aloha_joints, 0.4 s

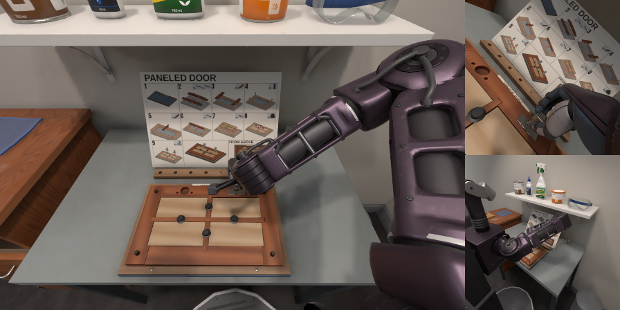R joints 111 33 -130 137 41 -71 118, 420 -74 72, 2 2 -100, 100 1 2, 16, tips 12 25 104, 20 51 105, 5 56 105, -9 36 47, -18 35 43. Torso joints 598. Base. Camera 129 -15 517, 66 -12 -74, -17 -98 0
[1.936, 0.572, -2.263, 2.389, 0.723, -1.233, 2.064, 0.20, 0.012, 0.025, 0.104, 0.020, 0.051, 0.105, 0.005, 0.056, 0.105, -0.009, 0.036, 0.047, -0.018, 0.035, 0.043, 0.598, 0.000, 0.000, 0.000]

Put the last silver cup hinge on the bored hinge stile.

[2.000, 0.587, -2.264, 2.400, 0.777, -1.207, 2.040, 0.20, 0.013, 0.024, 0.104, 0.020, 0.052, 0.105, 0.005, 0.055, 0.105, -0.009, 0.035, 0.047, -0.018, 0.034, 0.044, 0.598, 0.000, 0.000, 0.000]
